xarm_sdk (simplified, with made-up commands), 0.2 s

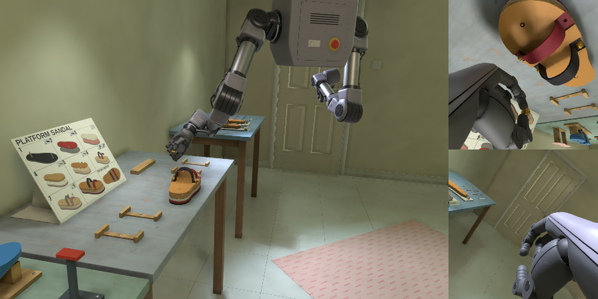R 379 -319 314, 38 -16 -91, 83 -37 41, 5, tips 16 32 108, 22 61 109, 5 44 74, -11 40 66, -27 38 59. L 44 551 155, -79 61 -2, -26 -32 91, 0, tips 15 -35 108, 22 -55 110, 5 -43 67, -12 -41 59, -27 -39 54. Base. Camera -1275 765 526, 92 -30 -26, -30 -95 3
right.set_servo_cartesian([378.9, -318.9, 313.6, 156.0, -0.5, 66.2])
right.set_gripper_position(47)
right.move_thumb(15.6, 31.8, 108.0)
right.move_index(22.1, 60.8, 109.3)
right.move_middle(5.0, 43.5, 74.3)
right.move_ring(-11.3, 40.1, 66.1)
right.move_little(-27.1, 37.6, 59.0)
left.set_servo_cartesian([44.3, 551.2, 155.3, 91.0, 24.1, -126.9])
left.set_gripper_position(0)
left.move_thumb(14.8, -35.3, 107.8)
left.move_index(21.6, -55.3, 109.9)
left.move_middle(5.0, -43.5, 67.0)
left.move_ring(-11.5, -40.9, 59.4)
left.move_little(-27.5, -39.1, 54.0)
base.move(0.0, 0.0, 0.0)

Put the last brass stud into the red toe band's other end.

right.set_servo_cartesian([378.8, -318.8, 313.6, 156.0, -0.5, 66.2])
right.set_gripper_position(49)
right.move_thumb(15.5, 32.4, 108.1)
right.move_index(22.0, 60.4, 109.0)
right.move_middle(5.0, 43.5, 73.7)
right.move_ring(-11.3, 40.1, 65.4)
right.move_little(-27.1, 37.6, 58.3)
left.set_servo_cartesian([39.3, 543.4, 158.9, 88.8, 16.8, -133.2])
left.move_thumb(15.4, -37.5, 106.9)
left.move_index(21.6, -52.9, 108.7)
left.move_middle(5.0, -43.5, 67.1)
left.move_ring(-11.6, -41.4, 59.0)
left.move_little(-27.5, -39.1, 54.1)
base.move(0.0, 0.1, 0.0)
